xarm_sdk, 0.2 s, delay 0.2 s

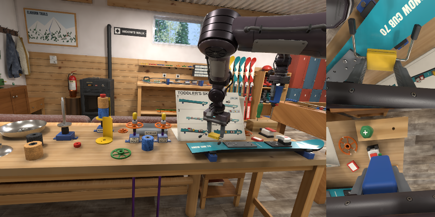R 559 -391 268, -1 1 -100, -31 -95 -1, 42. L 515 146 93, 9 -22 -97, 93 36 1, 51. Base. Camera -4 725 385, 85 -46 -24, -46 -88 6
right.set_servo_cartesian([558.6, -390.7, 267.8, -179.6, 1.0, -18.0])
right.set_gripper_position(323)
left.set_servo_cartesian([515.1, 145.8, 93.2, 179.6, 13.8, 110.9])
left.set_gripper_position(396)
base.move(0.0, 0.0, 0.0)

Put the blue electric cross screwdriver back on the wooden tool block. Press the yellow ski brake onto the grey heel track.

right.set_servo_cartesian([601.6, -457.6, 263.6, -179.9, 0.7, -18.0])
right.set_gripper_position(247)
left.set_servo_cartesian([470.9, 62.0, 94.7, 180.1, 13.9, 88.4])
left.set_gripper_position(321)
